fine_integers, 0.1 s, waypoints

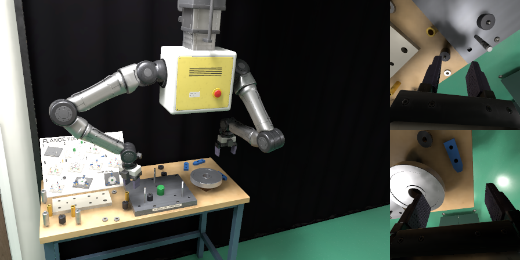R 120 -270 163, 0 0 -100, 0 -100 0, 94. L -8 305 131, 9 -11 -99, -78 -63 0, 44. Base. Camera -1325 610 945, 84 -40 -37, -40 -91 7
12008,-26963,16256,-31400,-1,6,9400,-847,30472,13142,27727,-13189,2020,4385,0,0,0

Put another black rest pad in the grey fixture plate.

12006,-27048,16290,-31416,0,3,9400,-1283,34304,9183,26921,-14270,2418,4385,-8,8,-2
